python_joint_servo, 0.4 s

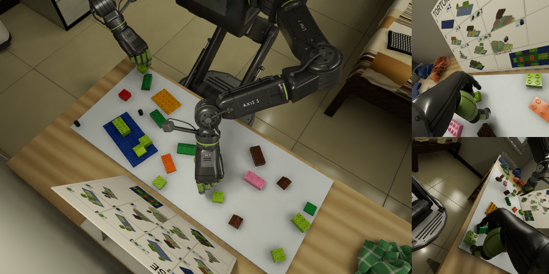R joints 76 61 -85 128 95 -54 -27, 331 -121 61, 1 0 -100, 3 100 0, 32, tips 15 14 124, 15 79 126, 7 43 74, -10 40 66, -22 39 59. L joints 102 49 -115 93 58 -71 91, 574 331 72, -1 0 -100, -79 -61 0, 33, tips 15 -14 124, 15 -80 125, 6 -43 74, -10 -40 66, -22 -39 60. Torso joints 314. Base. Camera 808 480 877, -39 -25 -89, -58 81 3
right.servo_j([1.324, 1.065, -1.492, 2.233, 1.659, -0.939, -0.465])
right.gripper.move(0.032)
right.move_thumb(0.015, 0.014, 0.124)
right.move_index(0.015, 0.079, 0.126)
right.move_middle(0.007, 0.043, 0.074)
right.move_ring(-0.010, 0.040, 0.066)
right.move_little(-0.022, 0.039, 0.059)
left.servo_j([1.780, 0.863, -2.012, 1.631, 1.017, -1.233, 1.592])
left.gripper.move(0.033)
left.move_thumb(0.015, -0.014, 0.124)
left.move_index(0.015, -0.080, 0.125)
left.move_middle(0.006, -0.043, 0.074)
left.move_ring(-0.010, -0.040, 0.066)
left.move_little(-0.022, -0.039, 0.060)
torso.move(0.314)
base.move(0.000, 0.000, 0.000)

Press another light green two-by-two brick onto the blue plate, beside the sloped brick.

right.servo_j([1.329, 1.064, -1.489, 2.233, 1.664, -0.944, -0.464])
right.move_ring(-0.010, 0.040, 0.065)
right.move_little(-0.021, 0.039, 0.059)
left.servo_j([1.800, 1.002, -2.068, 1.577, 1.039, -1.000, 1.302])
left.gripper.move(0.032)
left.move_little(-0.021, -0.039, 0.060)
torso.move(0.311)
